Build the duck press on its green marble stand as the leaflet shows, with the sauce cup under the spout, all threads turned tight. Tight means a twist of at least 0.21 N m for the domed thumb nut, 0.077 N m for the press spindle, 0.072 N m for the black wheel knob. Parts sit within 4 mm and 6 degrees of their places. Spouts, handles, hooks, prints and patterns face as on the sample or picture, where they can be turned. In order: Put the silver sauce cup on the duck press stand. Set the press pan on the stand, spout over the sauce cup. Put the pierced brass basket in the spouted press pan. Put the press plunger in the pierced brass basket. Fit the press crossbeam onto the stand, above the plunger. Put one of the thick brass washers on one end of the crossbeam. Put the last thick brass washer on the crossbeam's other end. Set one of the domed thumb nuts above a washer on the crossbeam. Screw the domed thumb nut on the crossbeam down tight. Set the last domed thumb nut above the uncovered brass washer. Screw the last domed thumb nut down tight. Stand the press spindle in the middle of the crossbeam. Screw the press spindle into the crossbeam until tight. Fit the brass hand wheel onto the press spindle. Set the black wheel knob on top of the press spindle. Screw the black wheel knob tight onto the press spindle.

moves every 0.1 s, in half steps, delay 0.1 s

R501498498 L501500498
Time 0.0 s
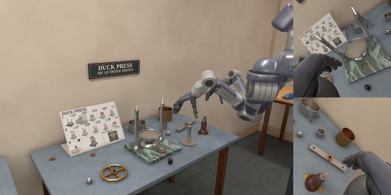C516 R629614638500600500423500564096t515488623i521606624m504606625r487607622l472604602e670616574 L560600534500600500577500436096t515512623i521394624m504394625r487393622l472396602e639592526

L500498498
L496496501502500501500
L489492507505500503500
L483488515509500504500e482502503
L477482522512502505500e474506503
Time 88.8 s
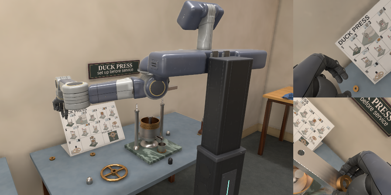C516 R530581597500600500426500567029t515524624i519569625m503569625r488568622l472564609e630540594 L392608538500600499552500414023t515472624i524434625m507434625r490460566l478461559e444552445

B504555475
B503551477
B502545480
B502539483
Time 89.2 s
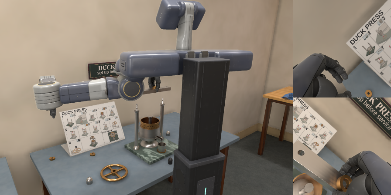C516 R518581590500600500430500572029t515524624i519569625m503569625r488568622l472564609e616540578 L377608541500600499546499411023t515472624i524434625m507434625r490460566l478461559e418552445

B501532486
B501525489
Ri501474491m502486495r500493498 B501516492
B501508496
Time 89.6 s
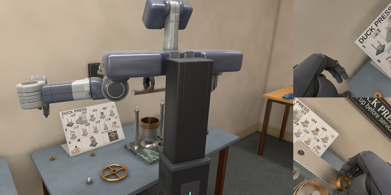C516 R509581586500600500434500575029t515524624i520569625m503569625r488568622l472564609e607541570 L366608543500600500541500409023t515472624i524434625m507434625r490460566l478461559e404552445

hold
Ri499476491
hold
hold
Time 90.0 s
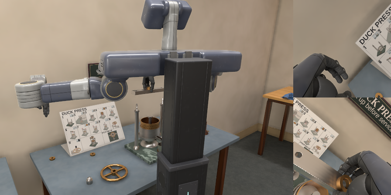C516 R510581586500600500434500575029t514524624i523568626m505569626r487570622l472564609e606541569 L366608544500600499541500409023t515472624i524434625m507434625r490460566l478461559e402552446

hold
hold
hold
hold
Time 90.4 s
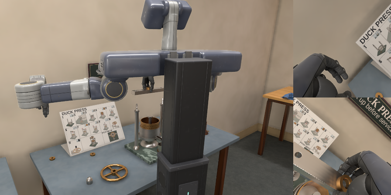C516 R509581586500600500434500575029t514524624i523568626m505569626r487570622l472564609e605540569 L365608544500600500541500409023t515472624i524434625m507434625r490460566l478461559e402552446

R508492498
R517498504t503543480i497477492m499485494
R527508508500502500500
R520518505
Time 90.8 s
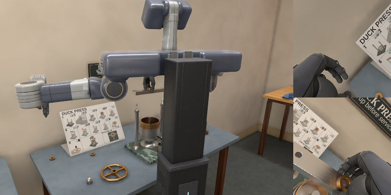C516 R511582587500600500434500575029t514524624i522568626m504569626r487570622l472564609e606541568 L365608544500600500541500409023t515472624i524434625m507434625r490460566l478461559e402552446

R506524499t503543480i499475491
R497522497
R495518495
R499506494502500501500e496500501
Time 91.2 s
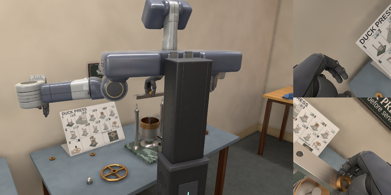C516 R512589588500600500435500576029t514524624i521568626m504569626r487569622l472564609e608545568 L365608544500600499541500409023t515472624i524434625m507434625r490460566l478461559e402552446

hold
R503490497
hold
hold
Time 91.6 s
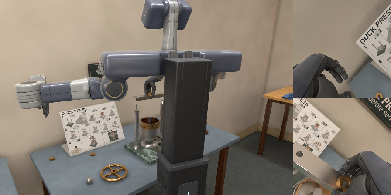C516 R512590587500600500435499576029t514524624i521568626m504569626r487569622l472564609e608546568 L365608544500600499541500409023t515472624i524434625m507434625r490460566l478461559e402552446

hold
R501494498503500497500
R500498498507500496500
R499500496509500496500
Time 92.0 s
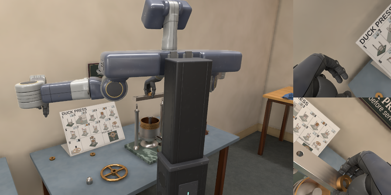C516 R511591587501600502435499576029t514524624i521568626m504569626r487569622l472564609e608546568 L365608544500600499541500409023t515472624i524434625m507434625r490460566l478461559e402552446

R501502496
R501502498
R503502497t504543480
R503502497502500500500
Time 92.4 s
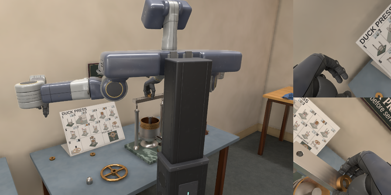C516 R511593587502600505435498576029t514524624i521568626m504569626r487569622l472564609e607546568 L365608544500600499541500409023t515472624i524434625m507434625r490460566l478461559e402552446

R503502497
R501500498
R501502498
R501504498
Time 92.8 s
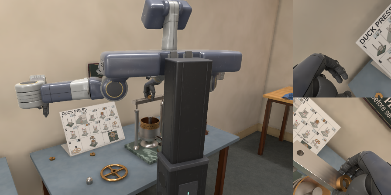C516 R511595588502600506435497576029t515524624i521569626m504569626r487569622l472564609e607548568 L365608544500600499541500409023t515472624i524434625m507434625r490460566l478461559e402552446

R503502497
R503502497
R503504495
R501504496e499500502
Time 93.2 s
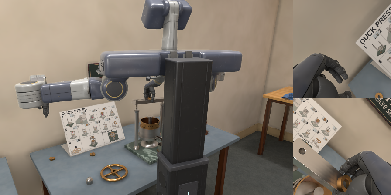C516 R511597588502600505435497576029t515524624i521568626m504569626r487569622l472564609e607549568 L365608544500600499541500409023t515472624i524434625m507434625r490460566l478461559e402552446

R501508496e496502501
R500488500
hold
hold
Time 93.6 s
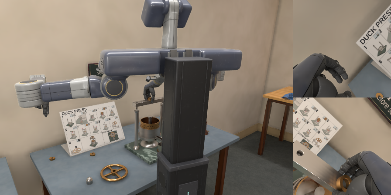C516 R511598588503600505435498576029t515524624i521568626m504569626r487569622l472564609e607550568 L365608544500600499541499409023t515472624i524434625m507434625r490460566l478461559e402551446

hold
hold
hold
R503484497
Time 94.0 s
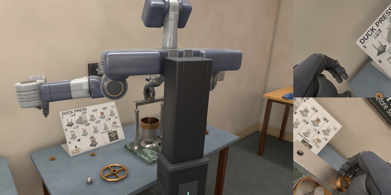C516 R511598588502600506435497576029t515524624i521568626m504569626r487569622l472564609e607549568 L365608544500600500541500409023t515472624i524434625m507434625r490460566l478461559e402551446

R503478497502502500500
R503474497
R501474496
R501476496
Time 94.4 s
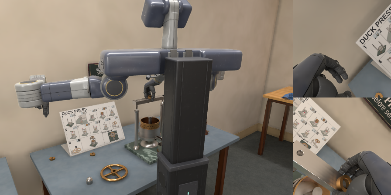C516 R511595588503600506435497576029t515524624i521568626m504569626r487569622l472564609e607548569 L365608544500600499541500409023t515472624i524434625m507434625r490460566l478461559e402551446

R501482498
R503486497
hold
hold
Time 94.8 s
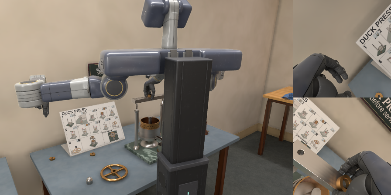C516 R511593587503600506435497576029t515524624i521568626m504569626r487568622l472564609e606547569 L365608544500600499541500409023t515472624i524434625m507434625r490460566l478461559e402551446

hold
hold
hold
hold
